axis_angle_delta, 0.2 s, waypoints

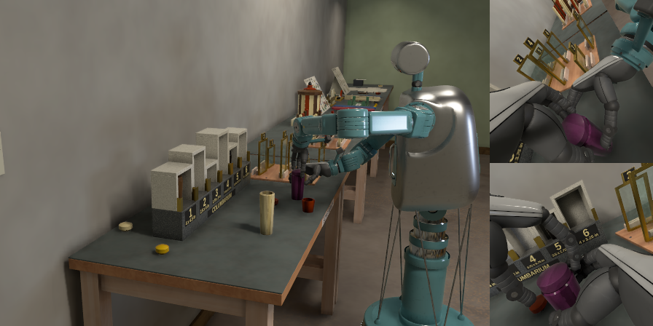R 492 174 63, 39 84 -37, 91 -42 0, 57, tips 15 10 124, 21 82 125, 4 82 125. L 490 180 100, -1 0 -100, -47 88 0, 58, tips 15 -10 124, 21 -83 125, 4 -83 125. Base. Camera 93 2041 612, 30 -92 -25, -95 -32 1

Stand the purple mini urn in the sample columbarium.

right position: 0.0 0.0 0.0; gripper: 5.6; thumb: 0.0 0.0 0.0; index: 0.0 0.0 0.0; middle: 0.0 0.0 0.0
left position: 0.0 -0.1 0.0; rotation: 0.00 0.00 1.00 19.2; gripper: 5.7; thumb: 0.0 0.0 0.0; index: 0.0 -0.1 0.0; middle: 0.0 0.0 0.0
base: 0.0 0.0 0.0
